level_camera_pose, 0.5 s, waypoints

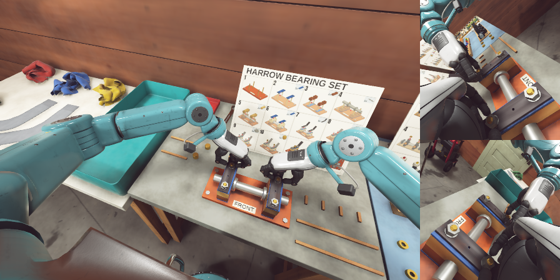R 199 482 264, 0 100 0, -94 0 35, 13, tips 17 26 107, 17 65 108, 6 43 74. L 68 483 314, 0 100 0, -98 0 22, 14, tips 17 -25 107, 17 -65 108, 6 -43 75. Base. Camera 564, 0 75 66, 100 0 0
R550621316500600500406500535013t500500500i500500500m500500500 L517621329500600500402500522014t500500500i500500500m500500500 B500500500

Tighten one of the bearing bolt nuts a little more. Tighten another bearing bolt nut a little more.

R550621316500600500406500535007t501505500i501495500m499500500 L517621329500600500402500522004t501490497i501508497m500500499
